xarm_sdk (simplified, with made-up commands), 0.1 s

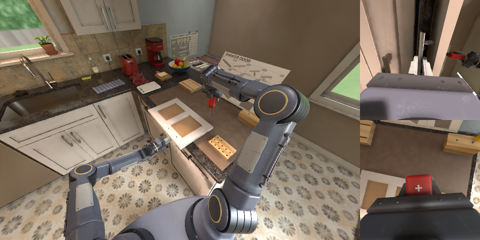R 570 -433 1168, 29 -45 -84, -83 -55 0, 42. L 563 -148 894, 29 -96 1, 0 1 100, 11. Base. Head -19 45. Camera 52 -28 1596, 67 -23 -71, -33 -94 0
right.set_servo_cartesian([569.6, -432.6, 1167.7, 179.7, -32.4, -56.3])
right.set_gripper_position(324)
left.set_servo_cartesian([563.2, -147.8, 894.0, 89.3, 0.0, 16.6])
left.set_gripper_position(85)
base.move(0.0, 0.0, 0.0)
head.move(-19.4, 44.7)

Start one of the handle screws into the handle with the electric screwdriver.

right.set_servo_cartesian([578.9, -376.8, 1166.6, 179.8, -32.2, -53.3])
right.set_gripper_position(245)
left.set_servo_cartesian([563.0, -147.5, 895.2, 88.9, 0.0, 16.6])
left.set_gripper_position(0)
head.move(-19.2, 44.7)
